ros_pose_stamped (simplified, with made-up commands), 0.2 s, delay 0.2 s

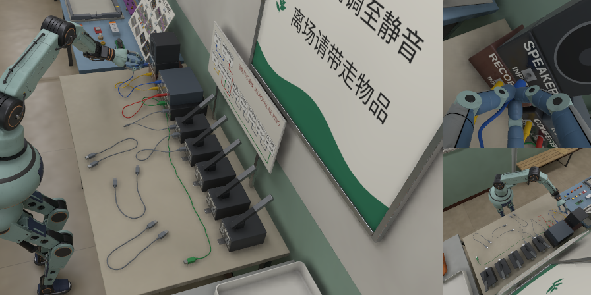R 577 485 105, 91 1 -40, 21 -87 45, 2, tips 0 -10 146, 4 3 144, -12 4 146. Base. Camera 127 -1348 1358, 34 64 -69, 93 -36 13
pose: {position: {x: 0.5771, y: 0.4855, z: 0.1052}, orientation: {x: 0.809, y: 0.218, z: 0.529, w: 0.134}}
gripper: {position: 0.0019}
thumb: {thumb_x: 0.0000, thumb_y: -0.0101, thumb_z: 0.1460}
index: {index_x: 0.0035, index_y: 0.0025, index_z: 0.1445}
middle: {middle_x: -0.0117, middle_y: 0.0039, middle_z: 0.1456}
base: {forward: 0.0000, left: 0.0000, turn_left: 0.000}

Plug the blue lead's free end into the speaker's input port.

pose: {position: {x: 0.5867, y: 0.4823, z: 0.1082}, orientation: {x: 0.808, y: 0.217, z: 0.531, w: 0.135}}
gripper: {position: 0.0000}
thumb: {thumb_x: 0.0000, thumb_y: -0.0056, thumb_z: 0.1445}
index: {index_x: 0.0002, index_y: 0.0004, index_z: 0.1429}
middle: {middle_x: -0.0044, middle_y: 0.0027, middle_z: 0.1431}
base: {forward: 0.0003, left: 0.0000, turn_left: -0.001}
